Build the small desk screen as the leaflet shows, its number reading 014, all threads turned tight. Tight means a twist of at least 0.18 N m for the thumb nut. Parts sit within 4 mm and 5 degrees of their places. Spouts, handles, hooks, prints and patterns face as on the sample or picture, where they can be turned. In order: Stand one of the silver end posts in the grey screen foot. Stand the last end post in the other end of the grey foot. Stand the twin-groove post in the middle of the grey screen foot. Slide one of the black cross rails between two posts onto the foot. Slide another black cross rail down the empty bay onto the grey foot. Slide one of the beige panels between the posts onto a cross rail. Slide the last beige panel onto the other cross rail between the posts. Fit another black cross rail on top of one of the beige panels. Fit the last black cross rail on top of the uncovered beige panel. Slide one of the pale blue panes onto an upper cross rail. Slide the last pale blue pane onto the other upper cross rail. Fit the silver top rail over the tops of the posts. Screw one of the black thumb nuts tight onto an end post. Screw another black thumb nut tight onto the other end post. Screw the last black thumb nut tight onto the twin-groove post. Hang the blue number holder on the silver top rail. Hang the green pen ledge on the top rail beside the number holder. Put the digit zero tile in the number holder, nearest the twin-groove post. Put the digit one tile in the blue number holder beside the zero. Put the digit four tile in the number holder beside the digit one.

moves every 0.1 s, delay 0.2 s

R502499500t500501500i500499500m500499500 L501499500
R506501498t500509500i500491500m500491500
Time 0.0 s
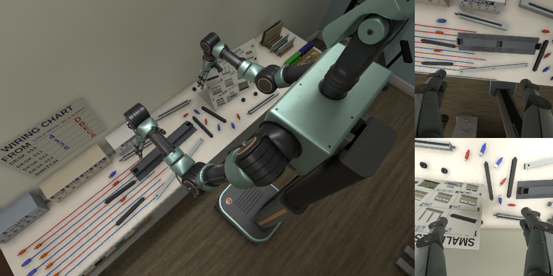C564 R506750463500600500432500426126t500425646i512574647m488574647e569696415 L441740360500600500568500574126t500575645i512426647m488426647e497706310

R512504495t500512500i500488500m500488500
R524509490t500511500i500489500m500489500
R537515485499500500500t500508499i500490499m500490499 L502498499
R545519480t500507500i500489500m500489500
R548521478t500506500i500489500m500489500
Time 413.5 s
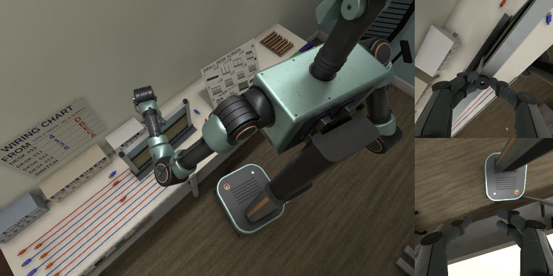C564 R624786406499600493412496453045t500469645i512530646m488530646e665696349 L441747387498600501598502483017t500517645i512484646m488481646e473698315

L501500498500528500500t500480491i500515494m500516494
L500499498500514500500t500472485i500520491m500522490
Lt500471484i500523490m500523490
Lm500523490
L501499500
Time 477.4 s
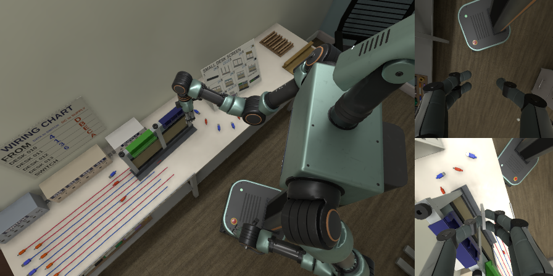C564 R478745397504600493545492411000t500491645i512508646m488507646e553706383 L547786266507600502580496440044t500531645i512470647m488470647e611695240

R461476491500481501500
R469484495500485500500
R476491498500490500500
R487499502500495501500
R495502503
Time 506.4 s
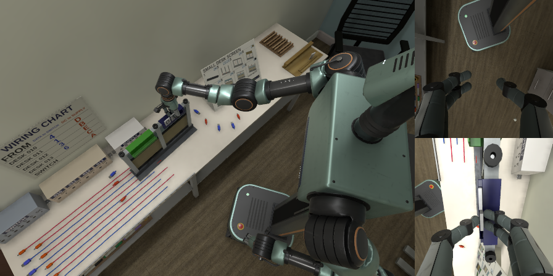C564 R460745402497600502424496565007t500484644i512508646m488507646e540682385 L558786258507600502580496440044t500531645i512470647m488470647e623695231

R511481503t500500501
R522481507
R537487512
R548495517
R552505520
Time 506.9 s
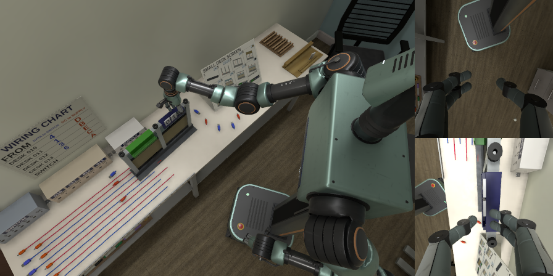C564 R465738404496600503424496565021t500480645i512518647m488518646e543687384 L558786258507600503580496440044t500531645i512470647m488470647e623695231

R552512522
R551517523
R549519523
R549520523
R549520523
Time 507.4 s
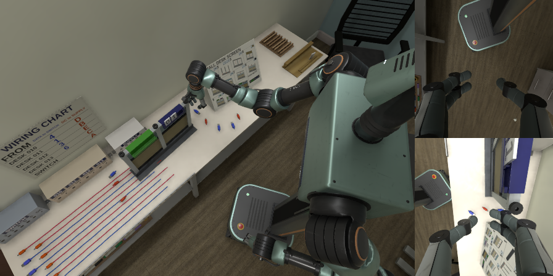C564 R492743416496600503424495565021t500480645i512518647m488518646e565705391 L558786258507600502580496440044t500531645i512470647m488470647e622695231

R550521523
R549521523
R549521523
R549520523
R549521523
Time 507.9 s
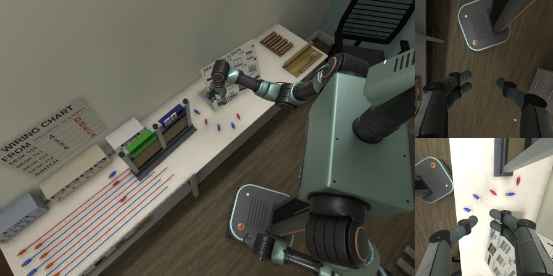C564 R517754428496600503424496565021t500480645i512518647m488518646e591711404 L558786258507600502580496440044t500531645i512470647m488470647e622695231

R549521523
R548520522
R548520522
R549521523
R547520523
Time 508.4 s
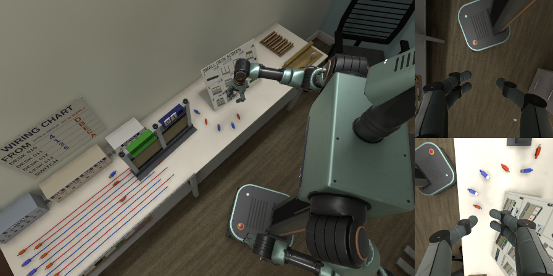C564 R542765441497600502424496565021t500480645i512518647m488518646e619702420 L558786258507600502580496440044t500531645i512470647m488470647e622696231

R549520523
R548519523
R542516520
R534511517
R522506511
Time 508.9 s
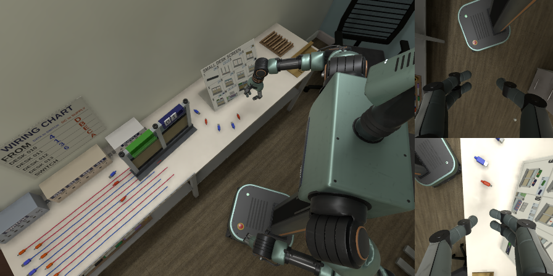C564 R567776453497600502424496565021t500480645i512518647m488518646e637683432 L559786258507600502580496440044t500531645i512470647m488470647e622695231

R511502505
hold
hold
hold
hold
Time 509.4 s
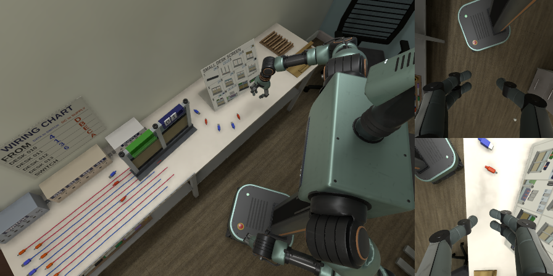C564 R575779458496600502424496565021t500480645i512518647m488518646e640676435 L558786258507600502580496440044t500531645i512470647m488470647e622695231

hold
R499500498
hold
R499499498
hold
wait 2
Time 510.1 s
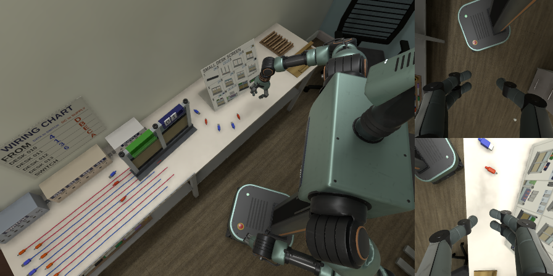C564 R575779457497600502424496565021t500480645i512518647m488518646e640677435 L559786258507600502580496440044t500531645i512470647m488470647e622695231

B498496500
B495488500
B491479500
B487470500
B483461500
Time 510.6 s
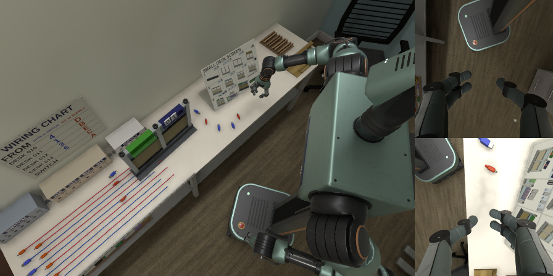C564 R576778459497600503424496565021t500480645i512518647m488518646e641677436 L560786260507600503580496440044t500531645i512470647m488470647e624695233

B480453500
B478448500
R501500501 B476443500
B475440500
B473437500
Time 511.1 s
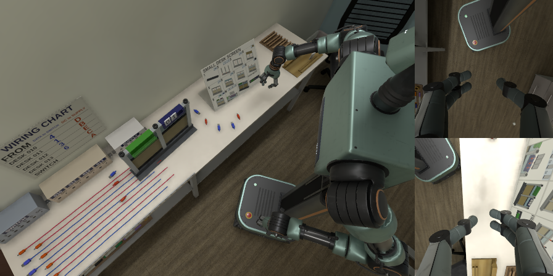C564 R591779476497600503424496565021t500480645i512518647m488518646e656677454 L574786277507600503580496440044t500531645i512470647m488470647e638696250

B472435500
B472434500
B473435500
B473436500
L499500499 B474440501
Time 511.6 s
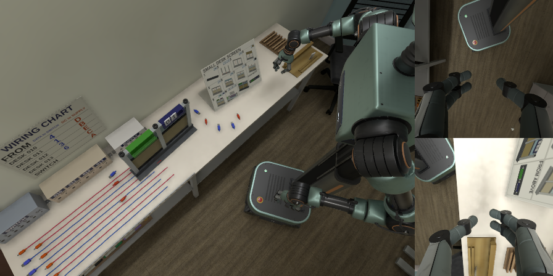C564 R613779504497600502424496565021t500480645i512518647m488518646e678677482 L597786305507600502580496440044t500531645i512470647m488470647e661695278

B477446501
B479450500
B481455500
B484463500
B488471500
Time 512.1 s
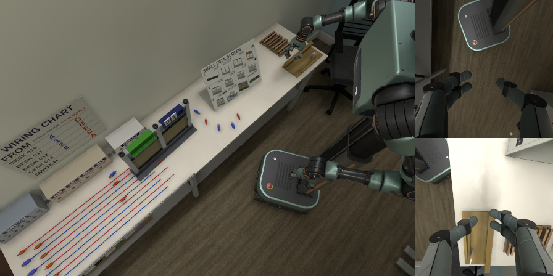C564 R636779532496600502424496565021t500480645i512518647m488518646e699677508 L620786333507600502580496440044t500531645i512470647m488470647e682695304

B492481500
B495489500
hold
hold
hold
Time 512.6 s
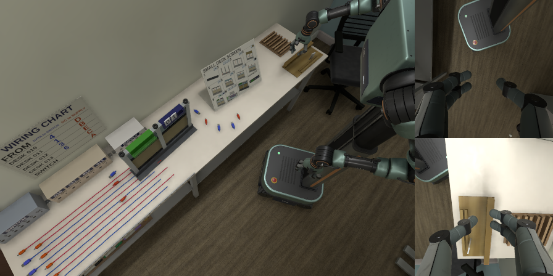C564 R644779542496600502424496565021t500480645i512518647m488518646e708677519 L628786343507600502580496440044t500531645i512470647m488470647e691695316

hold
hold
hold
hold
hold
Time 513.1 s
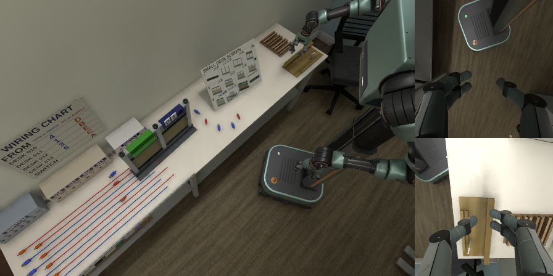C564 R643779542497600502424496565021t500480645i512518647m488518646e708677519 L627786343507600502580496440044t500531645i512470647m488470647e691696316

hold
R506501502500501500500
R515504508500503500500
R529508516501505500500
R538511521501507501500
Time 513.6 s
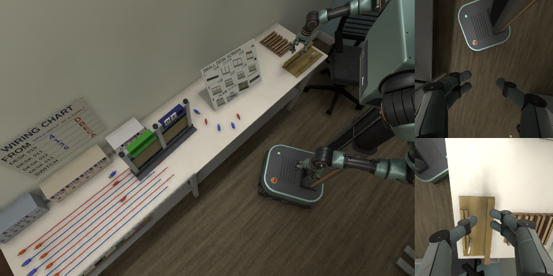C564 R645779543497600502425496566021t500480645i512518647m488518646e709676520 L627786343507600502580496440044t500531645i512470647m488470647e691696316

R546513525501509501500
R548513526501509500500
R548513526501509500500
R547514526501509501500
R544515524502508501500
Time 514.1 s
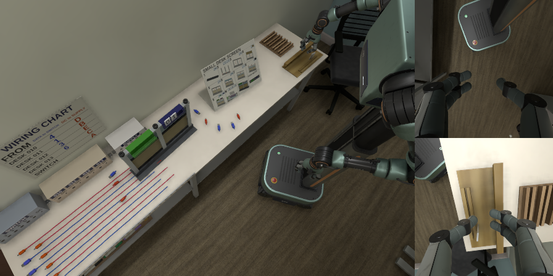C564 R667786555496600504435495576021t500480645i512518647m488518646e712669522 L627786343507600502580496440044t500531645i512470647m488470647e691696316

R539517521502507500500
R527518514501505500500
R515519507500503500500
R505513502
R500507500
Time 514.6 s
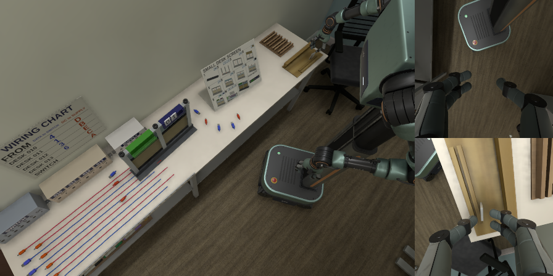C564 R686795567495600506445492583021t500480645i512518647m488518646e713676517 L627786343507600502580496440044t500531645i512470647m488470647e691696316

R499502499
hold
hold
hold
hold
hold
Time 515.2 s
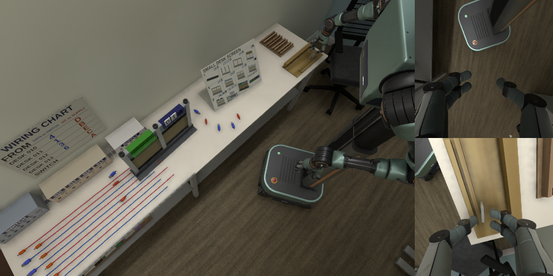C564 R687799567496600506446493584021t500480645i512518647m488518646e711682514 L627786343507600502580496440044t500531645i512470647m488470647e691696316

hold
R500502500t500502500i500498500m500499500
R500506500t500508497i500494498m500495498
R500511499501501500500t500503499i500498499m500498500
R500512499t500508497i500493498m500494498
R500510499t500499501i500500501m500501501
R500505500t500504499i500496499m500497499
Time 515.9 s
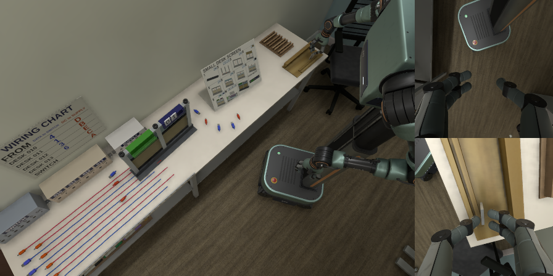C564 R687802567496600507446492584013t500485644i512514646m488516646e710685513 L627786343507600502580496440044t500531645i512470647m488470647e691696316

R500503499t500500502i500498501m500498501
R500502499t500501502i500497501
Rt500501502i500498501m500498501
Rt500503501i500496501m500497501
Rt500505500i500495500m500496500
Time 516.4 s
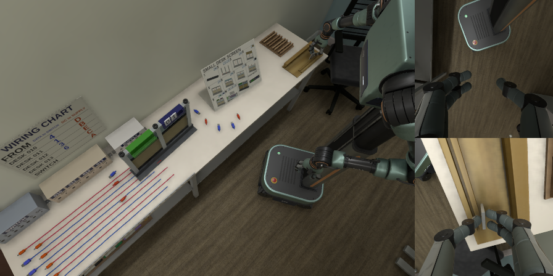C564 R687805567496600507446492584007t500487645i512511646m488512646e707689511 L627786343507600502580496440044t500531645i512470647m488470647e691696316

Rt500506500i500495500m500495500
Rt500502499i500498499m500499499
Rt500510495i500492496m500493497
Rt500517490i500486493m500487494
Rt500521488i500483491m500484492
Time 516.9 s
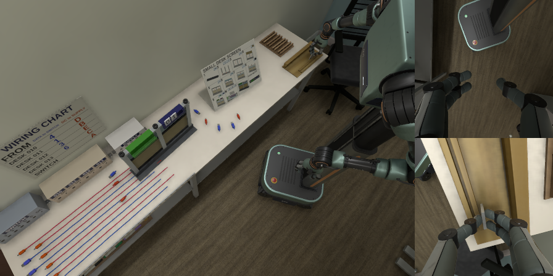C564 R687805567496600507446492584003t500490646i512508647m488511647e707689511 L627786343507600502580496440044t500531645i512470647m488470647e691696316

hold
R500495499i500483492m500484493
R500491500
R500483500
R500477499
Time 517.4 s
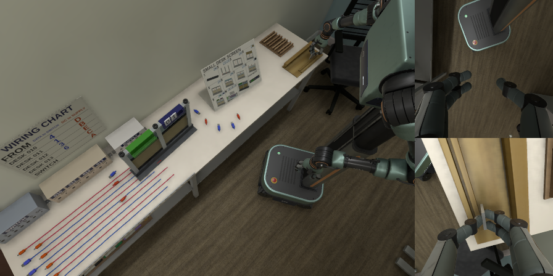C564 R687804567496600507446492584000t500492645i512507647m488509646e707688511 L627786343507600502580496440044t500531645i512470647m488470647e691696316

R500478499
R499484499
R499491499
hold
hold
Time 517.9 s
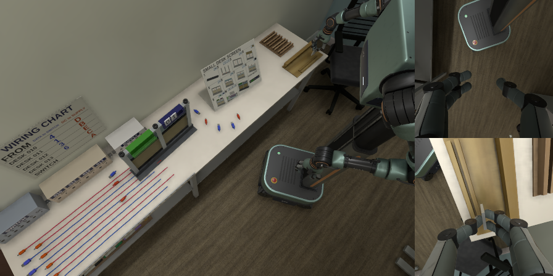C564 R687795567496600507446492584000t500492645i512507647m488509646e713678516 L627786343507600502580496440044t500531645i512470647m488470647e691696316

hold
B501502500
B505508500
B511518500
B517528500
B521536500
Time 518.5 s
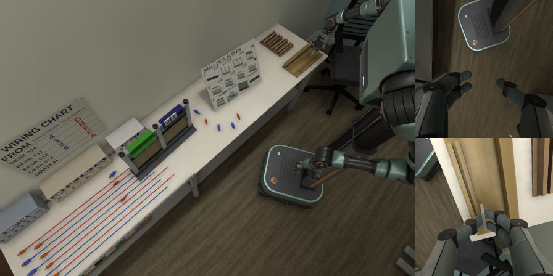C564 R687795566496600507446492584000t500492645i512507647m488509646e712677515 L627786342507600502580496440044t500531645i512470647m488470647e690696315

B525543500
B529549500
B533554500
B535558500
B535560500
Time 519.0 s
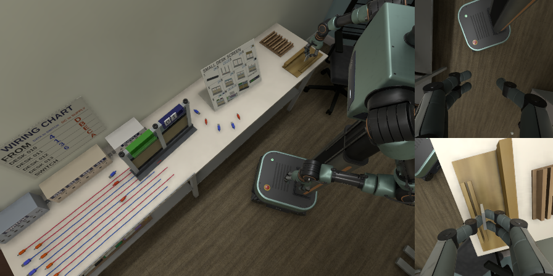C564 R670795550496600507446492584000t500492645i512507647m488509646e696677500 L610786326507600502580496440044t500531645i512470647m488470647e674696299

B535559500
B534558500
B533556500
B530551500
B527545500
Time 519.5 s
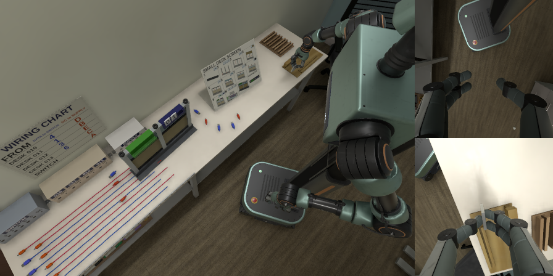C564 R643795526496600507446492584000t500492645i512507647m488509646e670677475 L583786301507600502580496440044t500531645i512470647m488470647e648696275

B523538500
B518530500
B512521500
B507512500
hold
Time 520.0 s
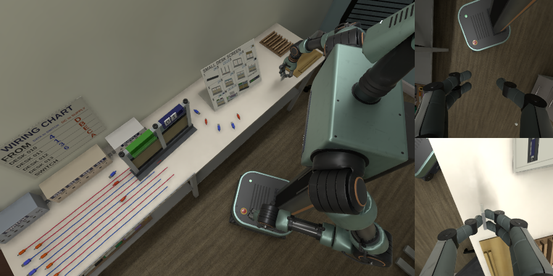C564 R624795507496600507446492584000t500492645i512507647m488509646e651677457 L564786283507600503580496440044t500531645i512470647m488470647e628696257

hold
hold
hold
hold
hold
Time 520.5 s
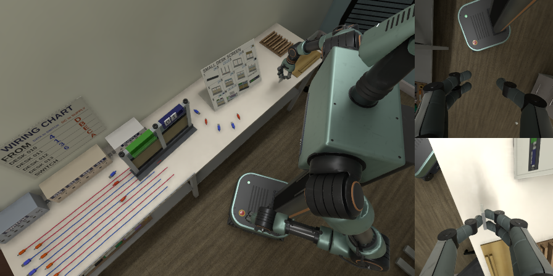C564 R622795506496600507446492584000t500492645i512507647m488509646e648677455 L562786281507600502580496440044t500531645i512470647m488470647e626696254

R495497495500497500500
R491497491500494499500
R483495486500489499500
R476492481500484498500
R471490478500481498500
